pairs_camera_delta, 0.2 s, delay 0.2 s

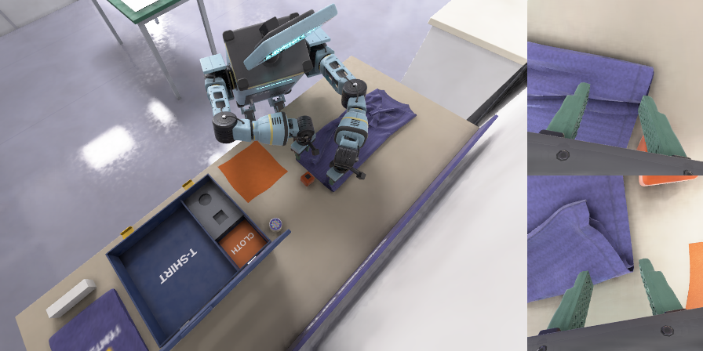R 183 -105 1143, 11 41 91, -70 68 -22, 50. L 324 12 1079, 12 39 91, -75 64 -18, 53. Base. Camera 1850, -6 -45 -89

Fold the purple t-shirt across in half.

R: position x=+6 y=+0 z=+5 rotation rx=+0.1 ry=+0.7 rz=+1.4 | L: position x=+0 y=+7 z=+2 rotation rx=-0.3 ry=-1.2 rz=-2.3 | base forward=+0 left=+0 turn_left=+0.0
